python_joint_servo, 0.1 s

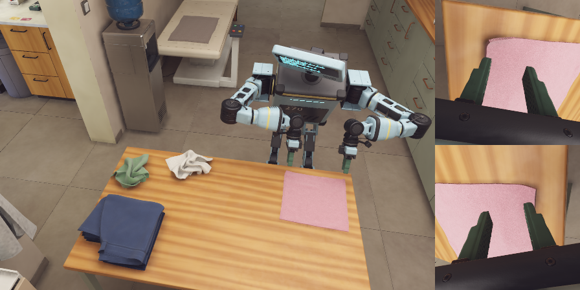R joints 128 26 -95 124 -113 89 7, 469 -62 883, 45 1 -90, -89 -4 -45, 40. L joints 120 53 -86 134 -116 88 -13, 473 201 883, 45 0 -89, 89 -6 45, 40. Torso joints 330. Base. Camera 1588 -226 2033, -71 -12 -69, -17 99 0
right.servo_j([2.240, 0.454, -1.655, 2.164, -1.970, 1.547, 0.119])
right.gripper.move(0.040)
left.servo_j([2.092, 0.921, -1.501, 2.335, -2.024, 1.542, -0.222])
left.gripper.move(0.040)
torso.move(0.330)
base.move(0.000, 0.000, 0.000)

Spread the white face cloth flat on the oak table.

right.servo_j([2.271, 0.479, -1.617, 2.131, -1.852, 1.536, -0.039])
right.gripper.move(0.044)
left.servo_j([2.138, 0.908, -1.471, 2.284, -1.888, 1.559, -0.377])
left.gripper.move(0.044)
